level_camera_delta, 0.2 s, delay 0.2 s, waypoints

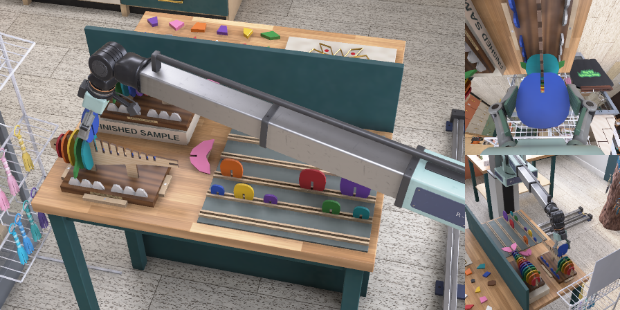R -403 1195 1333, -37 93 10, -25 0 -97, 83. Base. Camera 1384, -3 70 71, 100 4 0

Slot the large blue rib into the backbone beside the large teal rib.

R500525500500500500490 B500500500
